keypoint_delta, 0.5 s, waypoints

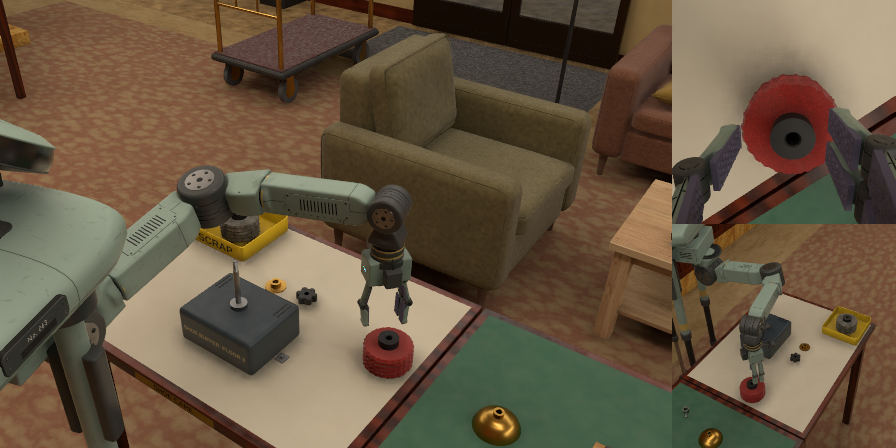R 99 929 1083, -1 100 0, 96 0 28, 62. Base. Camera 1047, 0 55 83, 100 -1 0

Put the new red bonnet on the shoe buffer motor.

R514501481501500499501499499 B500500500
